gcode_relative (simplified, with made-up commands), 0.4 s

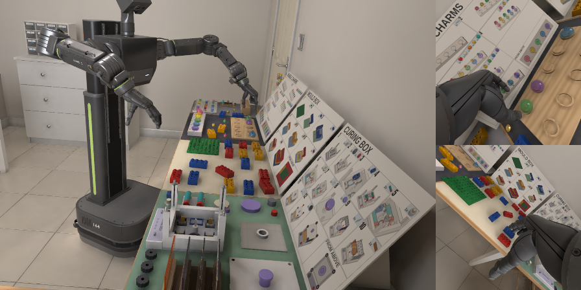R 519 -484 167, 0 0 -100, 87 49 0, 81, tips 13 -10 103, 18 89 104, 3 90 105, -11 90 102, -24 88 86. L 609 281 83, 0 0 -100, -100 -3 0, 30, tips 13 -10 105, 13 -68 105, 5 -37 62, -8 -33 56, -18 -32 50. Base. Camera 1171 -1316 515, -39 85 -36, 90 44 8

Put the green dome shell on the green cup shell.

T2 G91 G1 X0.7 Y0.0 Z-5.8 A0.0 B0.0 C0.0 S29.9
